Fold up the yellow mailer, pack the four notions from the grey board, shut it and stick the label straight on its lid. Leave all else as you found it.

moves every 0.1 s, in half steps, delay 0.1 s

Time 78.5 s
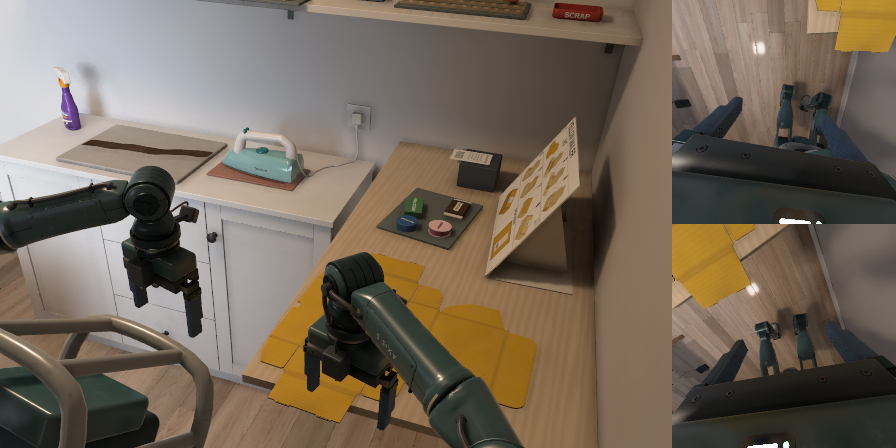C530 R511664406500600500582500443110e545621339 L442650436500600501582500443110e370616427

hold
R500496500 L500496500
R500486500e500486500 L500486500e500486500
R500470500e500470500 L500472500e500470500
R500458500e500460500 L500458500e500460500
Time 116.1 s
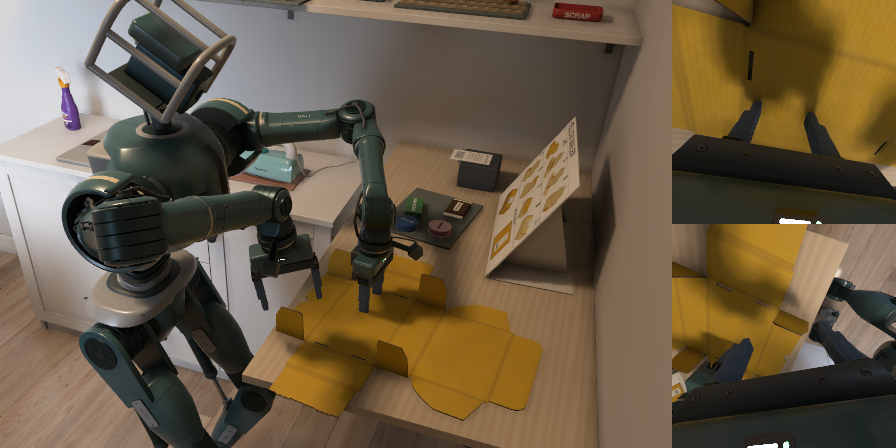C530 R488677483516599505402517489092e440600418 L528697511501600500455500411060e520624583

R504502501499538504500
R504502501499538504500
R504502501499538504500
R502502502499538504500e510482520
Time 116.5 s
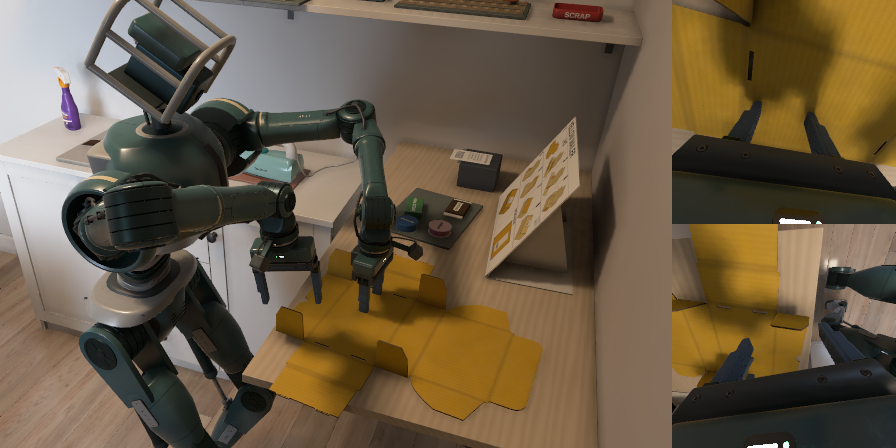C530 R488677483514599499402513517092e443597422 L528697511501600500455500411060e520624583

R502502502499538504500
R502508502499536504500
R504536501499524504500
R504558503500510502500
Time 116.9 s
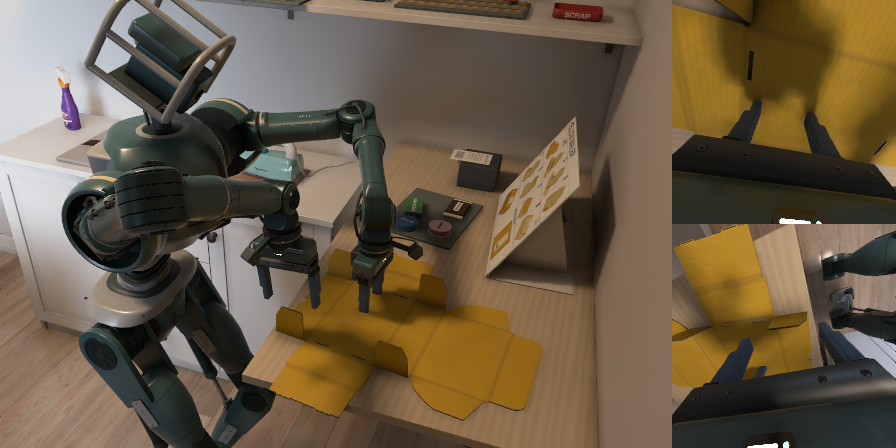C530 R487678484510599495410511543092e446594426 L528697511501600500455500411060e520624583

R502552500
R502530500
R502512498500500500500
R502504498
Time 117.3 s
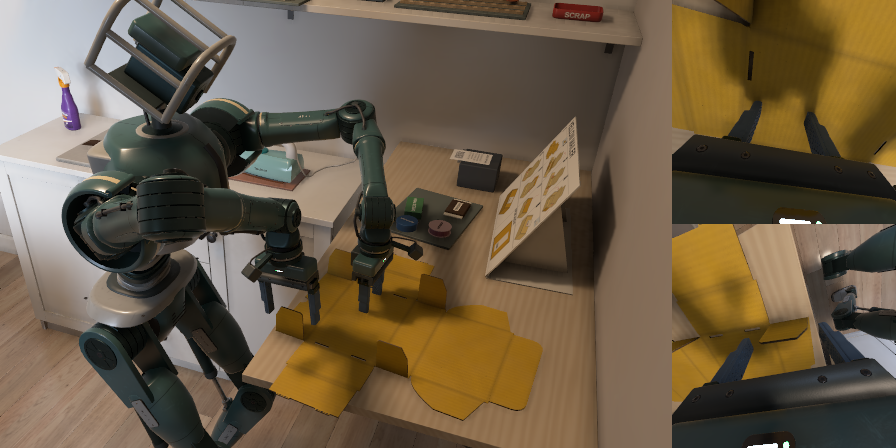C530 R487688484510599495411511545092e452597428 L528697511501600500455500411060e520624583

hold
hold
R517498487502500500503e494498497 L498532500
R531494475502500500495 L498534500
R531484477
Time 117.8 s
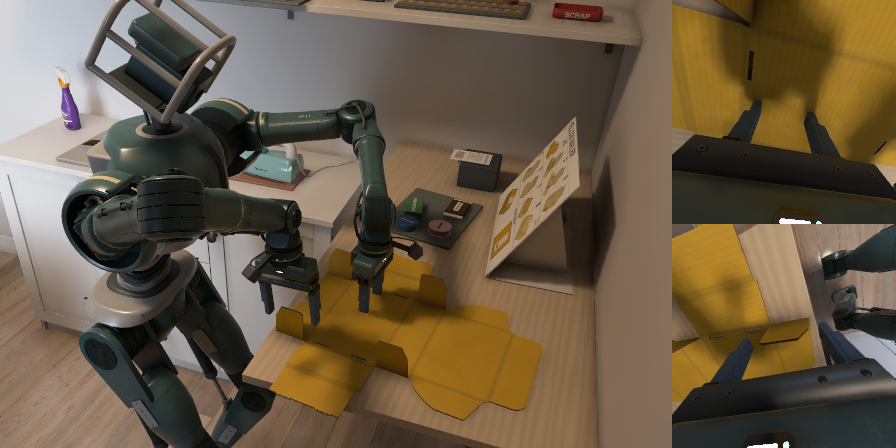C530 R488687484510599495411511545095e451597428 L528697511501600500455500411060e520624583

R523478484500500500483 L498536500
R529472485498500498500
R536474484497500495490 L498536502
R542482481
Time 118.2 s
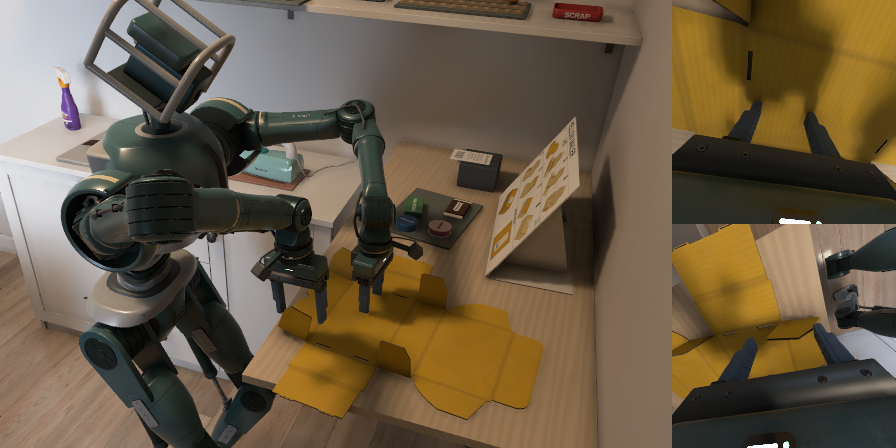C530 R493683480509599495411511545079e449597426 L528697511501600500455500411060e520624583

R547490478498500498493
R547498478
R547506478498500498497
R547512478
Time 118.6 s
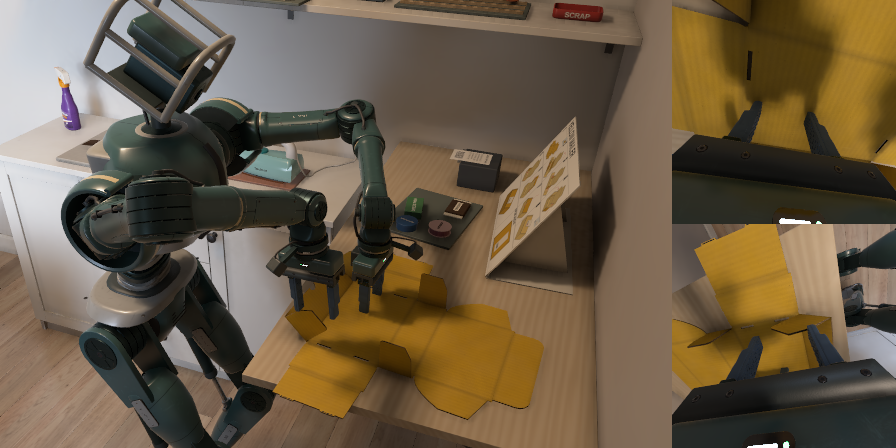C530 R500679477510599495411511545064e449597426 L528697511501600500455500411060e520624583

R544520480500500498497
R538526483500500500500
R529528485501500504500
R518528491504500509500
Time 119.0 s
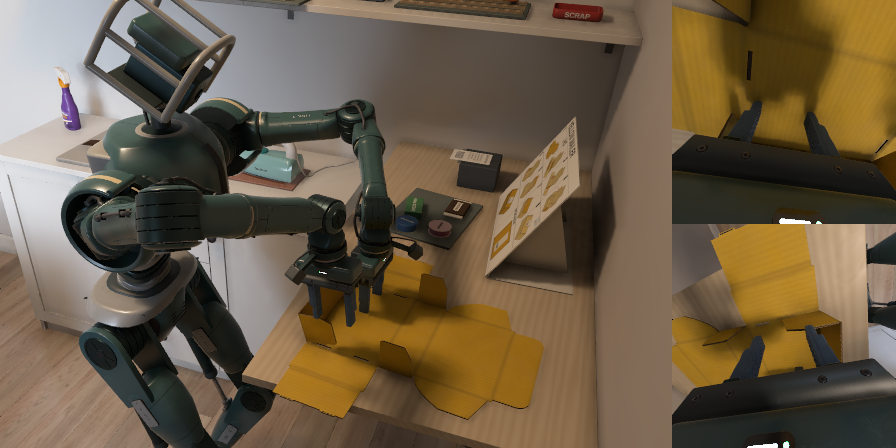C530 R509680473510599495412512545058e452600426 L528697511501600500455500411060e521624583

R507528495508500514500e515516505 L497528504
R502528498506500513500 L493494503
R498528500502500509500 L489452504
R494522501501500504500 L487410502e491452515
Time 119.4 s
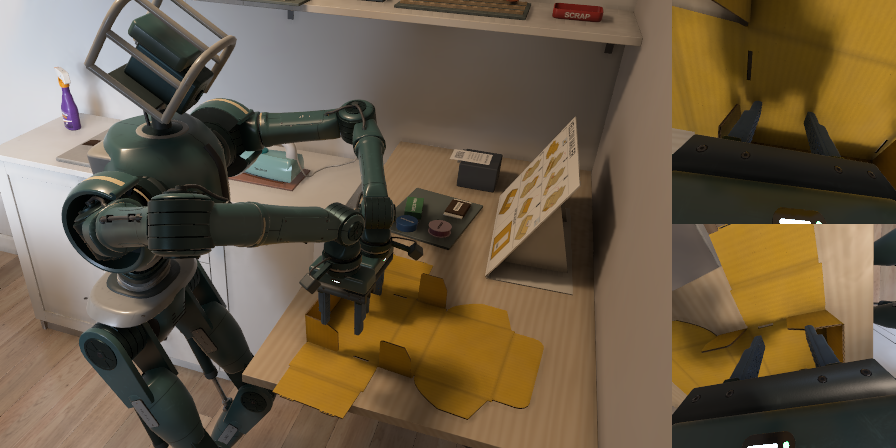C530 R512683471502600500411502546058e455603427 L528697511500600500455500411060e520624583

L481400503e487442514
R496516501 L459428515
L438460529
L443500530
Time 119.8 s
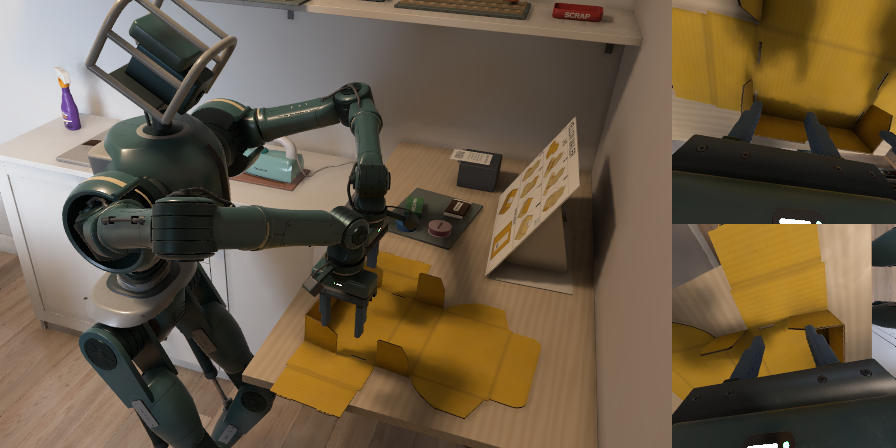C530 R511684471500600501411500546058e455604427 L522679512500600500455500411060e518614587

L461528521
L480534508
L493524503
L498522502
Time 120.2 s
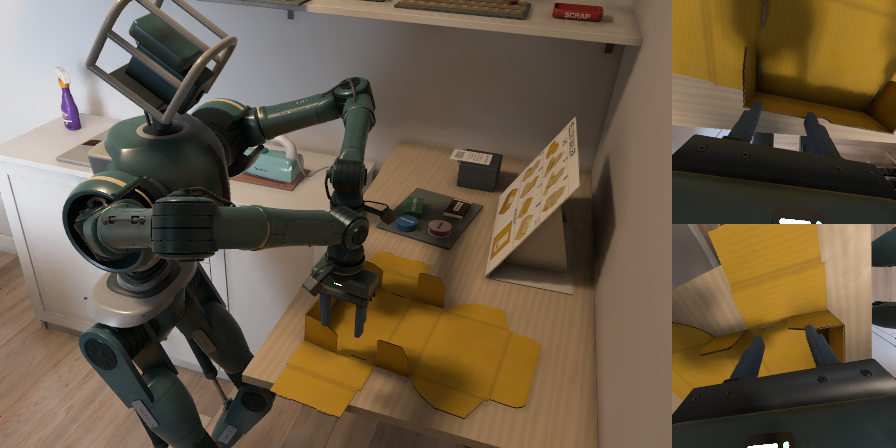C530 R511684471500600500411500546058e456604427 L513681517501600500454500411060e518613591

hold
hold
R518488489500500502535 L498524500
R541464477 L498528500
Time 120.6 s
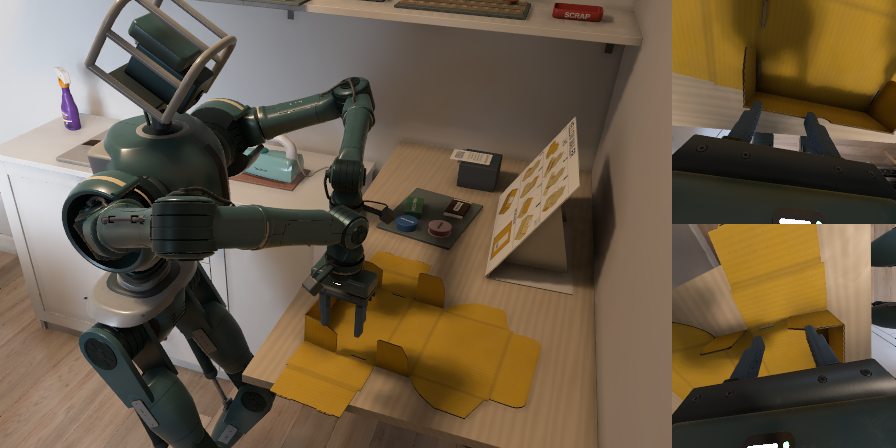C530 R511683471499600500411499546058e456604427 L513681517501600500454500411060e518613591

R565462467503500505500 L500530500
R574480461504500509500 L502532500
R581496458506500509500 L502534498
R574512463504500509500
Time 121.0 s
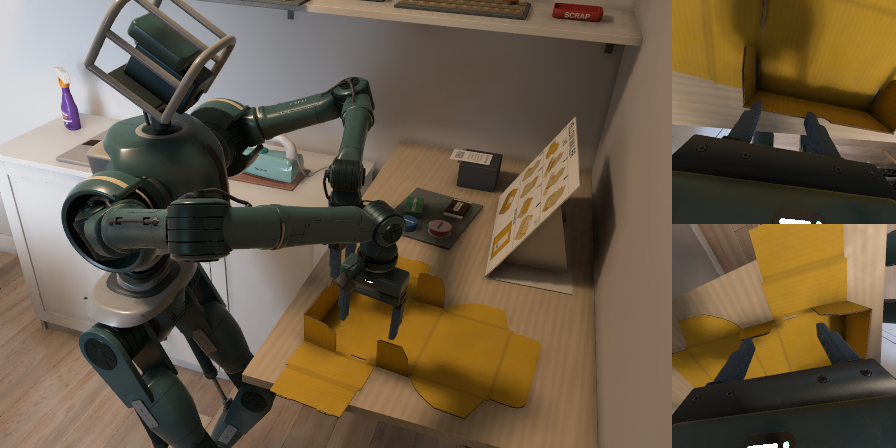C530 R525677464494600503411494546091e460606430 L513681518501600500454500411060e518614591

R550544475
R520570490500500502500
R491554502e501514494
R475516512500500500495e486488487
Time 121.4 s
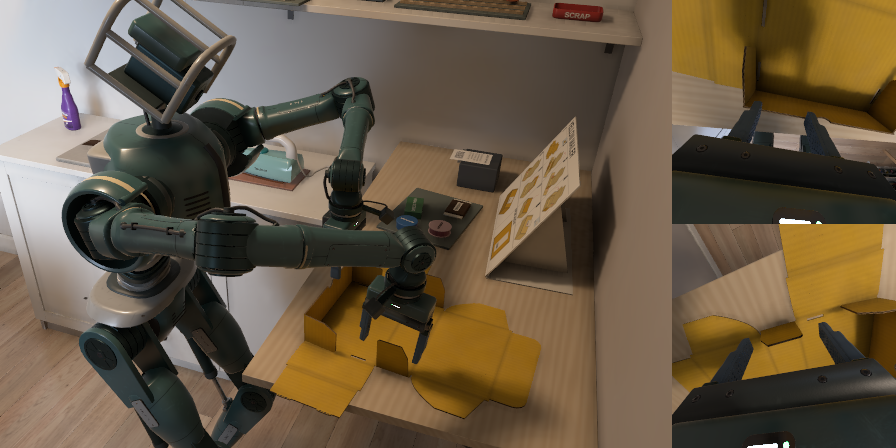C530 R532686460490599504412489546093e468615434 L513681518501600500454500411060e518614591

R475488514e482478488
R478478510502500500489
R475476514501498504500
R468478516503498507490
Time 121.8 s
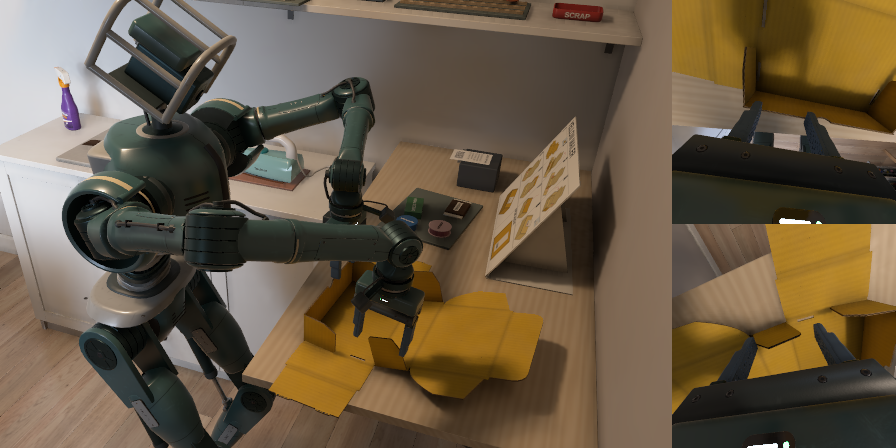C530 R528683462492600504411491546079e465611432 L513681517501600500454500411060e518614591

R466482520
R462490519501500504493
R461498521
R461506521501500504496
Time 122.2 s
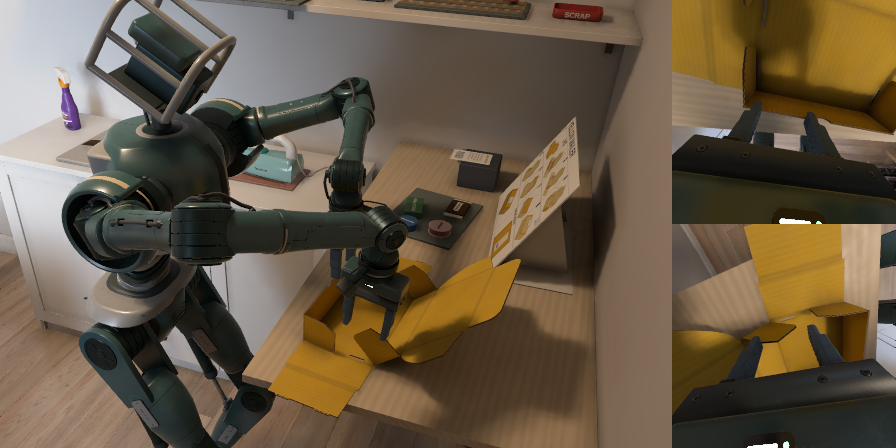C530 R521679466491600505411490545064e461608430 L513681517501600500454500411060e518614591

R461512521
R464518518
R468524516502500502500
R473528511500500500500
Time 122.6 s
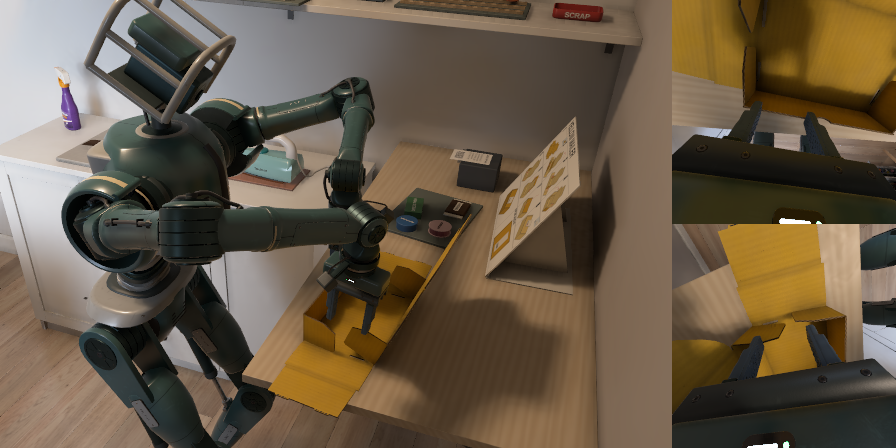C530 R513680471491599505411490545060e458606428 L513681518501600500454500411060e518614591

R485528505497500493500e493492497
R496526501494500489500
R502526498494500489500
R503526496495500493500
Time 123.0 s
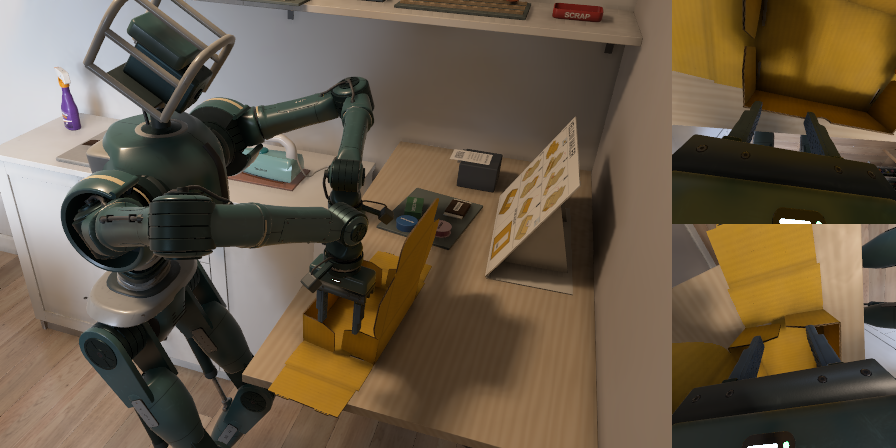C530 R510682472500600501411499545060e455603427 L512681518501600500454500411060e518614591

R503522494498500498500
R503522494
hold
hold
R501522496 L508490501502500502460
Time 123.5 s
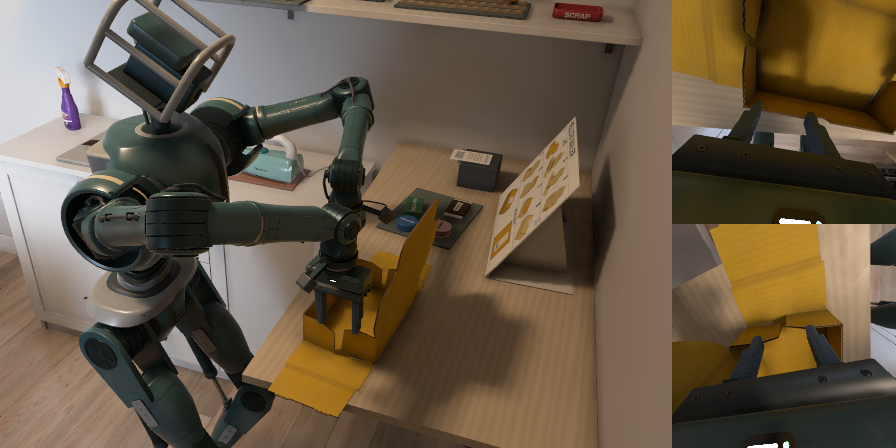C530 R510683472504600499411504545059e454602426 L513681518501600500454500411060e518614591

R501522496499500504500 L517452509502500502460
R499524496 L539438530498498500460
R499526496 L555456553498498500460e487484557
R499530496 L569484566500500502461
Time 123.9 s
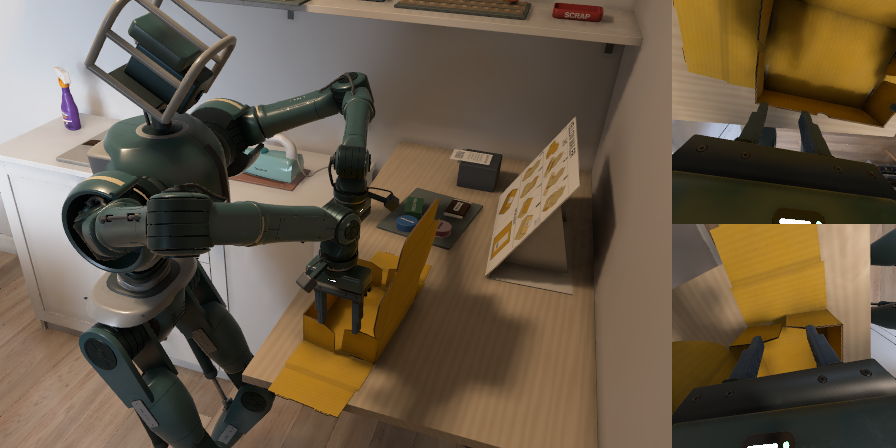C530 R510683472504600499411504545059e454602427 L516673521501600500454500411039e517611595

R499532496 L576504571
R499534496 L578512574
R499536496 L576514573
R499538496 L574518571e490516545
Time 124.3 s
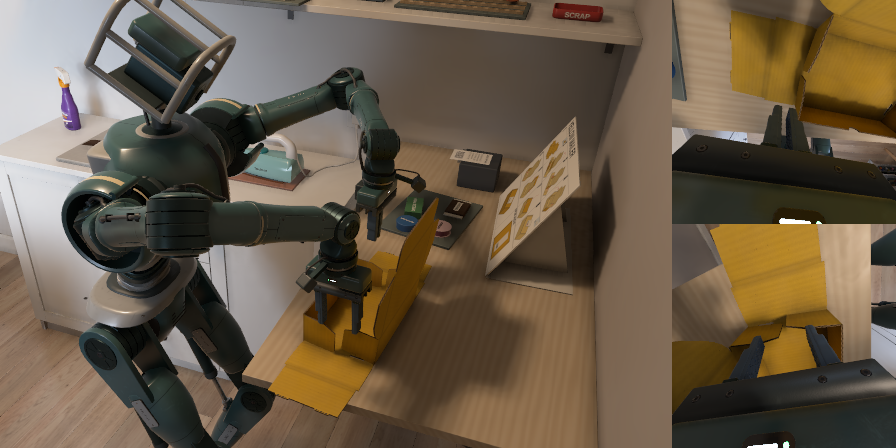C530 R510683472504600499411504545059e454602427 L531671536500600499454499411003e515613609

L573528569e491516537
L566546561504498499500
L559568556507498497500
L545584541
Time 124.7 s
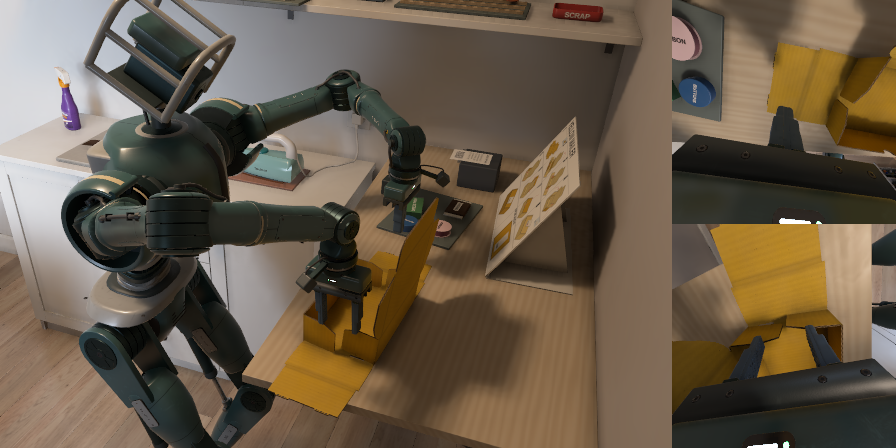C530 R510683472505600498411505545059e454602427 L546677551500600501455500411000e514618617

L531590528502500498500
L518572514502500498500
L507550503
L504530499
